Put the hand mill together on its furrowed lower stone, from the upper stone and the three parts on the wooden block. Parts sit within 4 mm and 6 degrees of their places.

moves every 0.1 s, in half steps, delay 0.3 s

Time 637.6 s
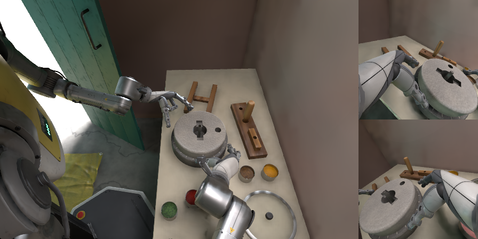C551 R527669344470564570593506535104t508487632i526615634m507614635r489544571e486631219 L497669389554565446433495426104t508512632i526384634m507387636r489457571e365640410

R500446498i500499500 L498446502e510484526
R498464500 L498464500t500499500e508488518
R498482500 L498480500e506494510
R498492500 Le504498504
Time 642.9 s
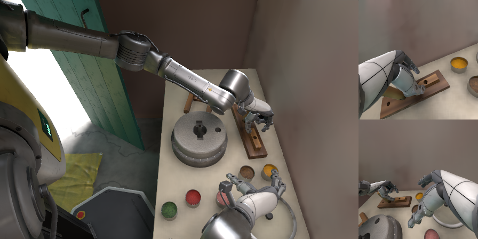C551 R549646313503557582600500496104t509490633i526612635m507613635r489544571e469627204 L570670368502599483401500489022t514476634i516421635m507453580r489457571e460600399

L496520496t500493499i501506499m500500498r500500499
L496510498t500499500i500501500m500499500r500500499
Lt500503500m500500501r500500501
Lt499505501i499497501r500500501
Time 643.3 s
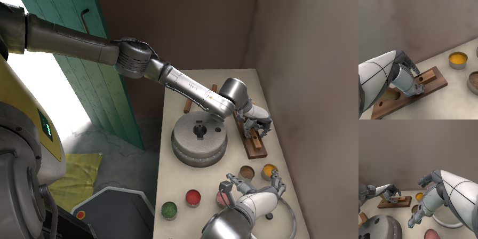C551 R549646313503557582600500496104t509490633i526612635m507613635r489544571e469627204 L570677367502599483401500490020t515474634i516423635m507453580r489457571e460603394

Lt500500501i499500501
Lt501496500i500503500
L498498500t501495500i500505500
Lt501495500i500506500
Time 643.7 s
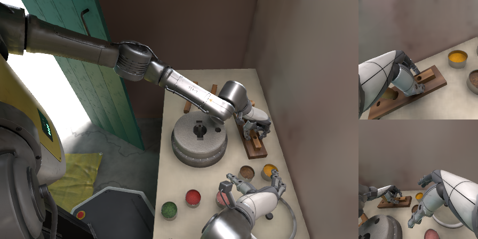C551 R549646313503557582600500496104t509490633i526612635m507613635r489544571e469627204 L570679367502599483401500490020t514474634i517424635m507453580r489457572e460603393

Li500505500
Lt501497500i500505500
Lt500496500i500506500
Li500505500
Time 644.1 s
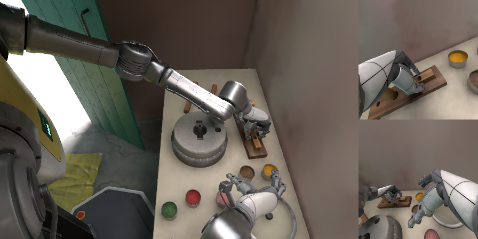C551 R549646313503557582600500496104t509490633i526612635m507613635r489544571e469627204 L570679367502599483401500489014t515470634i516427636m507453580r489457571e461603392

Lt500499500i500502500
Lt500494498i501507498m500500499r500500499
Lt501488496i502512496m500500496r500500497
Lt501485495i502514495
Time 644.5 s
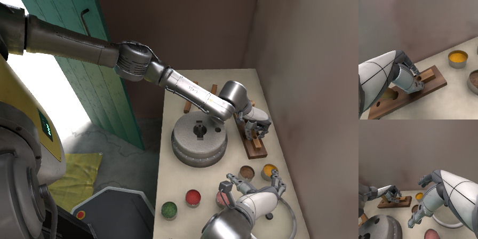C551 R549646313503557582600500496104t509490633i526612635m507613635r489544571e469627204 L570679367502599483401500489009t516468635i516432636m507453580r489457571e461603392

Lt501486496m500500496r500500497
Lt501485496i502514496m500500497r500500497
Lt501485496m500500497r500500497
Lt501485496m500500497r500500497
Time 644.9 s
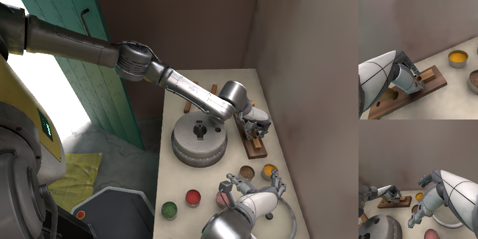C551 R549646313503557582600500496104t509490633i526612635m507613635r489544571e469627204 L570679367502599483401500489007t516467634i517434635m507453577r489456569e461603392

Lt501485496i502515495m500500497r500499497
Lt501485496m500500497r500499497
Lt501485496m500500497r500499497
Lt501485496m500500497r500499497
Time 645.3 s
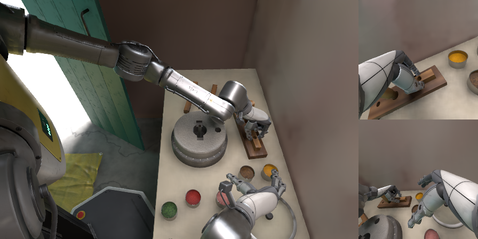C551 R549646313503557582600500496104t509490633i526612635m507613635r489544571e469627204 L570679367502599483401500489007t516466634i517433636m507452573r489456565e461603392

L494496500t501485496m500500497
Lt501485495m500499498r500499499
Lt501485495r500499499
L496498500t501485495m500499499
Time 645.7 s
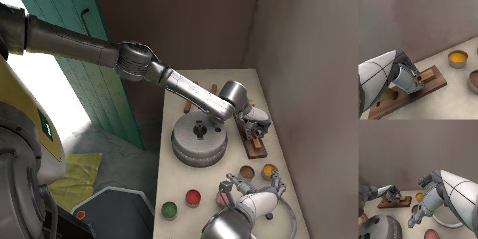C551 R549646313503557582600500496104t509490633i526612635m507613635r489544571e469627204 L570679367502599483401500489007t516466634i517434636m507452570r489455561e461603392

Lt501486496
L496486500t501486496
L496466500t501486496
L488450502t501485496e498480538
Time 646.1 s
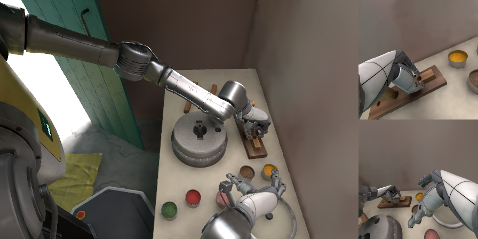C551 R549646313503557582600500496104t509490633i526612635m507613635r489544571e469627204 L570679367502599483401500489008t516466634i517434636m507451568r489454560e460604393

L476442502t501485496e489480556
L452440502500504500500t501485496
L428440503498506500500t501485496
L410440505498506500500t501485496
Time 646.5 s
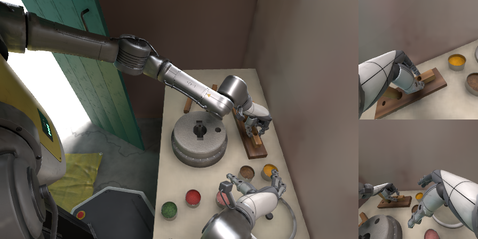C551 R549646313503557582600500496104t509490633i526612635m507613635r489544571e469627204 L568671367502599483401500489008t516467634i517434636m507451568r489454560e460602398

L402444505498506502500t501485496
L396454505500508502500t501485495
L392464505500510502500t501485495e435492571
L394476505498508502500t501485495e435494561
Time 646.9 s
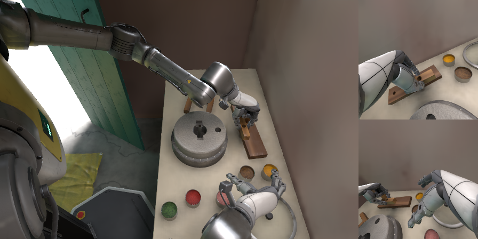C551 R549646313503557582600500496104t509490633i526612635m507613635r489544571e469628204 L553659368502599483400501493008t516467634i517434636m507451568r489454560e450601415

L400486505498508502500t501486496e437500551
L416494503498506502500t501486496e446502539
L438496503498506502500t501486496
L464496502t501485496
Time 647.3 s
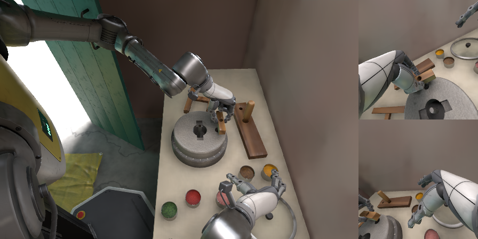C551 R549646313503557582600500496104t509490633i526612635m507613635r489544571e469627204 L532652369502599483400502498008t516466634i517434636m507451568r489454560e436600430

Lt501485496
Lt501485496
Lt501485496
Lt501485496
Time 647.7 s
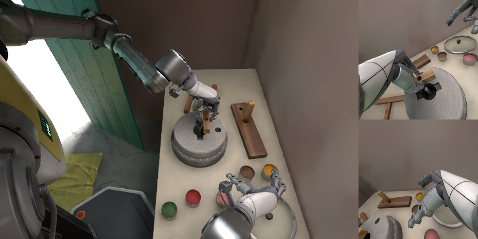C551 R549646313503557582600500496104t509490633i526612635m507613635r489544571e469627204 L521651370501598482400501501008t516467634i517434636m507451568r489454560e427601437

L490500500t501485495
L480504500t501485495
L474506500500502498500t501485495
L474506500t500486496
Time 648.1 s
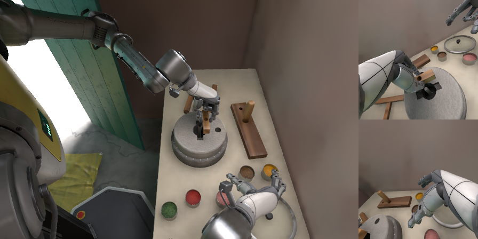C551 R549646313503557582600500496104t509490633i526612635m507613635r489544571e469628204 L521652370500598482400501501008t516467634i517434636m507451568r489454560e427601437

L480506500t500486496
L490508500t500486496
L496508502t500485496
L498508500t500485496
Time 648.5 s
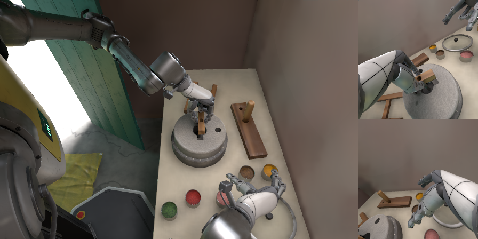C551 R549646313503557582600500496104t509490633i526612635m507613635r489544571e469628204 L517653370501598482400502502008t516466634i517434636m507451568r489454560e423602438

L498508500t500485496
L498508500t500485496
Lt500485495
Lt500485495
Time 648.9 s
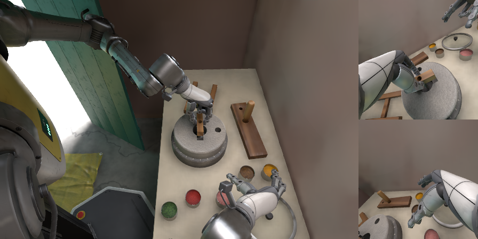C551 R549646313503557582600500496104t509490633i526612635m507613635r489544571e469628204 L516655370501598482400501502008t516467634i517434636m507451568r489454560e422604438

Lt500485495
Lt500486496
Lt500486496
L498504500t500485496
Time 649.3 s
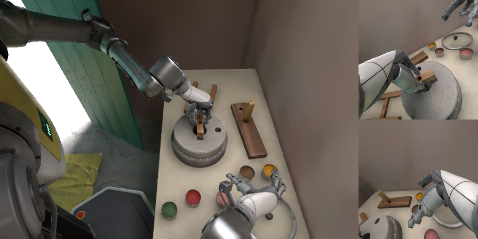C551 R549646313503557582600500496104t509490633i526612635m507613635r489544571e469628204 L516656370501598482400501502008t516466634i517434636m507451568r489454560e422604437

L498512500500500498500t500485496
L498516500t500485496
L498516500t500485496
L498514500t500485496
L498510500t500485495
